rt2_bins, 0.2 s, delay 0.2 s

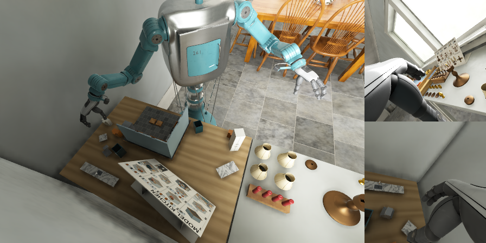R 231 -670 220, 11 -1 -99, 14 -99 3, 70, tips 15 4 125, 24 89 126, 7 89 126. L 546 359 303, 52 5 -85, -85 -8 -52, 96, tips 15 12 123, 21 -106 124, 4 -106 125. Base. Camera 872 -366 917, -55 15 -82, 34 94 -6

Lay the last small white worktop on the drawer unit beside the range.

0 122 116 86 129 132 124 68 128 128 128 128 128 128 128 128 128 128 128 128 128 128 128 0 128 128 128 128 128 128 128 128 128 128 128 128
